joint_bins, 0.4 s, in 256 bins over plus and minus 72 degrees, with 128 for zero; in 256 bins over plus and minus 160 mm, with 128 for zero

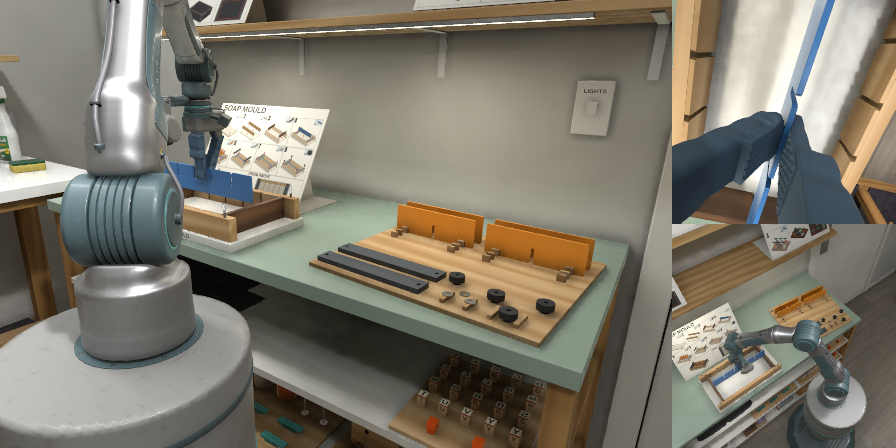R joints -25 22 99 0 59 -49, 511 228 124, 0 0 -100, -96 27 0, 3. Torso joints 104. Base. Camera -437 -474 359, 89 34 -30, 35 -94 1

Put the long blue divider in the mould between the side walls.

128 128 129 129 126 126 1 128 128 128 128
